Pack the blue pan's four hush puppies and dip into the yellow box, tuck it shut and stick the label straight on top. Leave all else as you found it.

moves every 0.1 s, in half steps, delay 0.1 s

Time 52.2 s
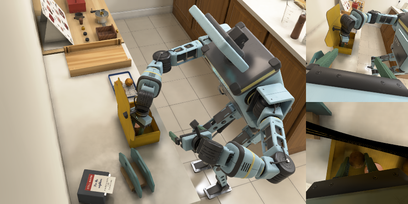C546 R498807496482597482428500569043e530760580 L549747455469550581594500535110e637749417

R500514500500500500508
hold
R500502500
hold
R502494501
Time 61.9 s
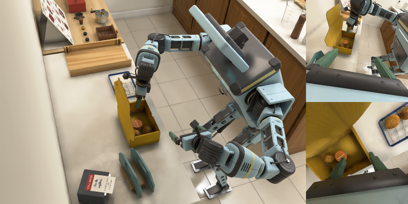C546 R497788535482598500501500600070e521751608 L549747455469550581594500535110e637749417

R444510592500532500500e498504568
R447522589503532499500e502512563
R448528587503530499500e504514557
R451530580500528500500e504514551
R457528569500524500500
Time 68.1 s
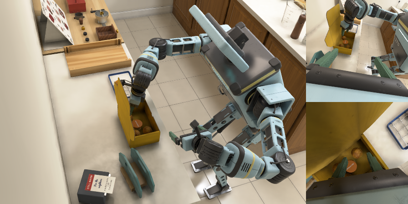C546 R490791525474597502508500600065e524752596 L549747455469550581594500535110e637749417

R468488603502478494500e485500597
R464498606500478496500e490506601
R467508605500480496500e496510597
R467514605501480496500e504512598
R468518603502478494500e509512589
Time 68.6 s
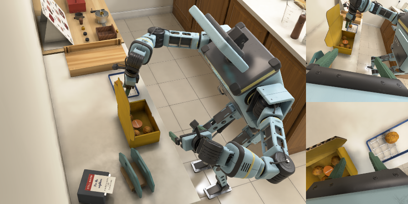C546 R482789552478597498489500599070e521751621 L549747455469550581594500535110e637749417

R467524605502478494500e513514584
R466522603501480496500
R469522599501482496500
R471518588500484496500
R478514571501486498500
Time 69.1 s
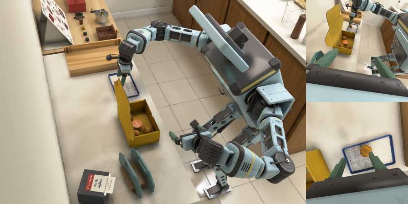C546 R474795580482598495470500595070e525755643 L549747455469550581594500535110e637749417

R487508540501492498500
hold
hold
hold
hold
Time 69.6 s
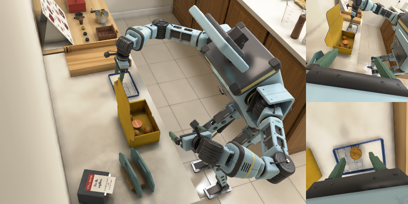C546 R471796587484598494465500594070e527756649 L549747455469550581594500535110e637749417

hold
R503522497
R507542492
R505552493e503516503
R498550495
R494544498
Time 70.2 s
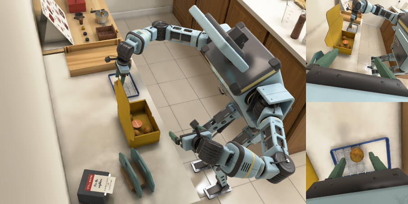C546 R472804586484598494466500594070e527759649 L549747455469550581594500535110e637749417

R494534498
R496516499
hold
hold
R500500500500500500471
hold
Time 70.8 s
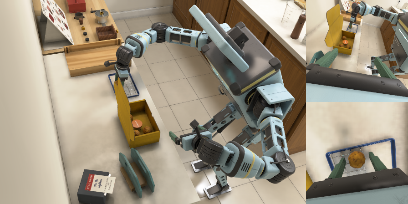C546 R471810585484599494466500594070e527762649 L549747455469550581594500535110e637749417

hold
hold
hold
hold
R502494501500500500497
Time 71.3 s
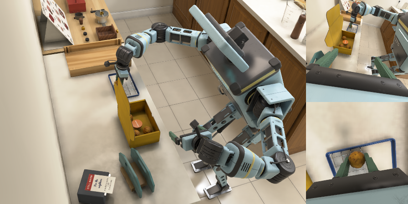C546 R471810585484599494466500594044e527762649 L549747455469550581594500535110e637749417

R502470501
R503442499
R512424485
R523422466e492464482
R534442442e485470465
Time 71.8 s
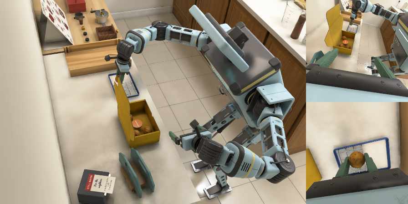C546 R473798583484598494466500594043e527758648 L549747455469550581594500535110e637749417

R542464422e485484454
R546480412e483490442
R546482411e485488439
R548488411e487492438
R548490411e489492432
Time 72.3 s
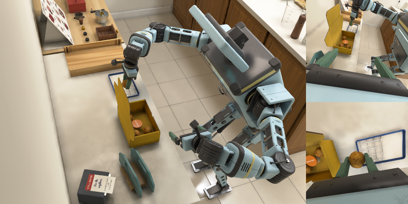C546 R484789562484599494466500594043e523753636 L549747455469550581594500535110e637749417

R550494412e492494431
R552498413e494496430
R552502413e499498429
R551504416e501500428
R545506425e504500437
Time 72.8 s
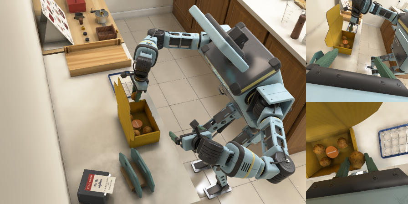C546 R498789538484599494466500594043e521751617 L549747455469550581594500535110e637749417

R538506439
R520500465
hold
R499500502
hold
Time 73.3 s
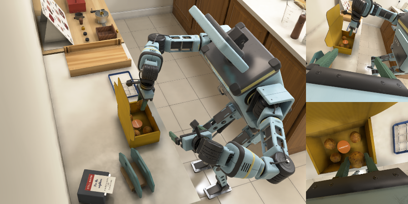C546 R504790527484599494466500594043e522751605 L549747455469550581594500535110e637749417

R500504500
R500530500
R502558501
R501576503
R502576501
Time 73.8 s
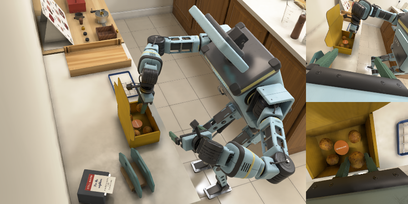C546 R504796528484599494466500594043e521755606 L549747455469550581594500535110e637749417

R502564501
R502550501e502520505
R500530500
R500514500500500500508
hold
